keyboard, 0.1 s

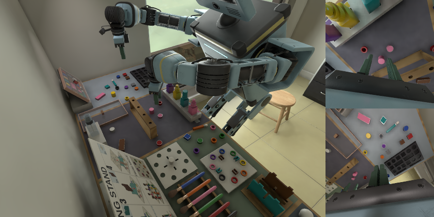R -231 430 889, 0 100 -1, -11 1 99, 4. L -44 575 685, 1 100 1, -24 1 -97, 40. Base. Camera 666, -2 68 73, 100 3 0

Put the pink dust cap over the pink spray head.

R> z3 L> a10 f10 s1
